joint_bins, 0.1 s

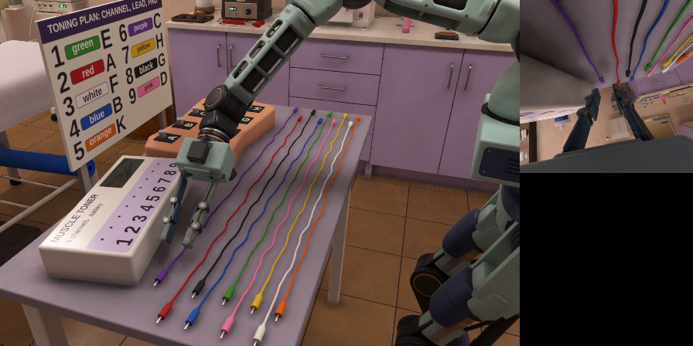R joints -5 71 28 74 48 40 59, 549 449 60, -10 82 -57, -99 -11 2, 31. Torso joints 387. Base. Camera 133 965 549, 38 -78 -49, -90 -44 -1

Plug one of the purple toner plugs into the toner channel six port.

123 132 127 122 128 127 130 36 128 128 128 128
